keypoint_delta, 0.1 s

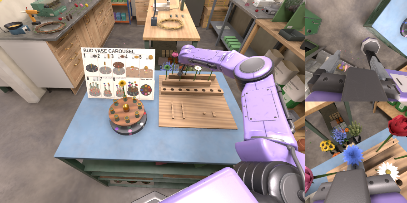R 229 500 741, 26 71 65, 93 1 -38, 5. L -543 193 49, 0 100 0, 92 0 38, 94. Base. Head -23 50. Camera 635, 0 76 65, 100 0 0

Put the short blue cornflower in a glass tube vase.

R500477501496500502504501499 L500500500
